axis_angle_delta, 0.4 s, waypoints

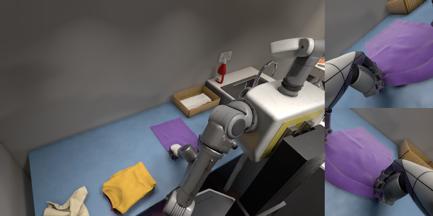R 349 40 17, 3 1 -100, 99 11 3, 0, tips 18 45 131, 24 62 134, 7 62 133, -12 60 131. L 334 248 16, 4 0 -100, -99 -11 -4, 1, tips 18 -46 131, 24 -63 134, 7 -62 134, -11 -62 132. Base. Camera -290 675 1081, 68 -33 -66, -39 -92 5

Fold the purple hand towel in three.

right position: 0.3 0.0 -0.3; rotation: -0.96 0.02 -0.29 0.2; thumb: 0.2 1.9 -0.7; index: -0.2 -1.5 -0.5; middle: 0.0 -0.7 -0.1; ring: 0.0 -0.4 0.0
left position: 0.2 0.1 -0.3; rotation: 0.36 0.93 -0.10 0.2; gripper: 0.0; thumb: 0.1 -1.7 -0.7; index: -0.1 1.3 -0.5; middle: -0.1 0.6 -0.2; ring: 0.0 0.2 0.0
base: 0.0 0.0 0.0
